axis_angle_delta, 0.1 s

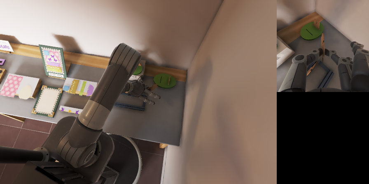R 576 -80 135, 50 -52 -70, -57 -80 19, 0, tips 0 -11 175, 30 96 176, 0 9 177, -30 95 176. Base. Camera 114 -244 1308, 33 17 -93, 46 -89 0

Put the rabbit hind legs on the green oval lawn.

position: 2.5 -1.1 -0.1; rotation: 0.00 0.12 0.99 9.1; thumb: 0.0 2.4 -1.3; index: 0.0 0.0 0.0; middle: 0.0 -3.7 -2.3; ring: 0.0 -0.1 0.0
base: 0.0 0.0 0.0
